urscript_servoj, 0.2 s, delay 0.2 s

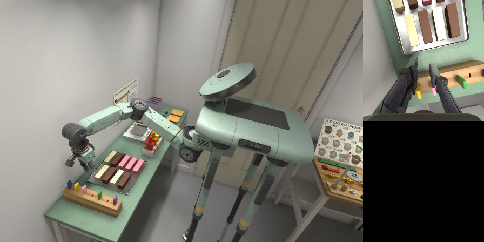R joints 11 111 -88 88 -68 106 0, 657 263 161, -5 -21 -98, -98 22 0, 22. Torso joints 619. Base. Camera 139 878 947, 16 -83 -53, -95 -27 14
servoj([0.1911, 1.9430, -1.5315, 1.5307, -1.1943, 1.8424, 0.0063])
rq_move(208)
set_torso([0.619])
set_base([0.000, 0.000, 0.0000])

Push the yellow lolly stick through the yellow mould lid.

servoj([-0.0261, 1.9041, -1.5926, 1.2966, -1.2976, 1.8467, -0.2453])
